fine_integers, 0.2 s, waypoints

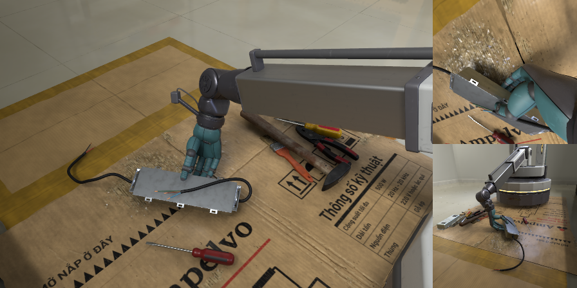R 747 97 47, -30 83 -46, 26 -39 -88, 34, tips 15 22 122, 21 72 123, 4 71 123, -13 71 120, -28 69 108. Camera 325 434 655, 51 -53 -68, -72 -69 0
74674,9734,4718,-19976,-4673,1494,3409,1514,2219,12172,2081,7151,12259,446,7105,12308,-1294,7078,11999,-2758,6933,10756

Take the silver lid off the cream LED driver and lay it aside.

74665,9780,4718,-19832,-4599,1584,1939,1573,4539,11470,2067,6097,12071,422,6280,12063,-1243,6555,11889,-2754,6829,10743
